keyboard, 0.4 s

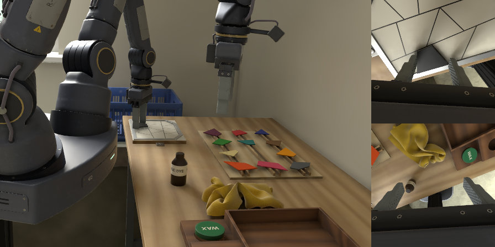R 95 198 862, 0 100 0, -17 0 -99, 110. L -128 415 1399, 0 100 0, -24 0 -97, 58. Base. Camera 1244, 2 28 96, 100 -7 0

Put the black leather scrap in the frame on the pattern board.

L> f2 z5
